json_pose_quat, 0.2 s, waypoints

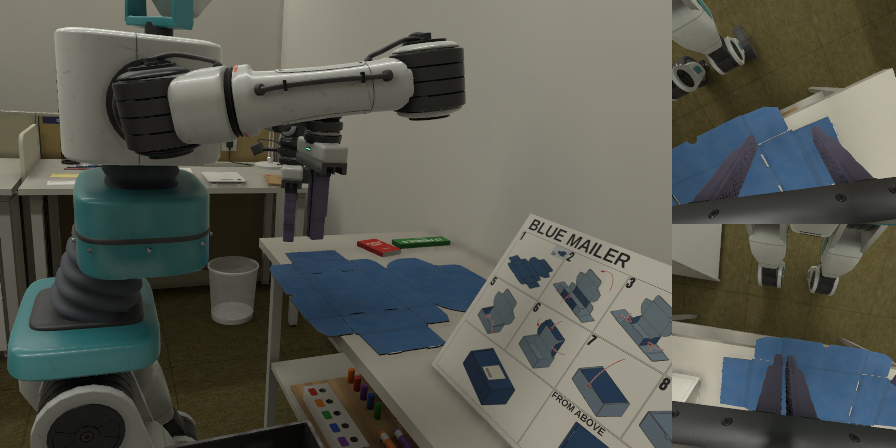R 336 -34 181, 0 0 -100, 1 100 0, 6. L 389 264 90, 0 0 -100, 31 95 0, 83. Base. Camera -11 -870 447, 41 87 -27, 91 -40 8
{"right": {"position": [0.336, -0.034, 0.181], "rotation": [0.001, -0.003, -1.000, -0.001], "gripper": 0.006}, "left": {"position": [0.389, 0.264, 0.090], "rotation": [0.000, -0.158, -0.987, 0.001], "gripper": 0.083}, "base": [0.000, 0.000, 0.000]}

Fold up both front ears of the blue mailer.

{"right": {"position": [0.347, -0.060, 0.139], "rotation": [0.000, -0.004, -1.000, 0.000], "gripper": 0.000}, "left": {"position": [0.385, 0.272, 0.066], "rotation": [0.000, -0.089, -0.996, 0.001], "gripper": 0.051}}
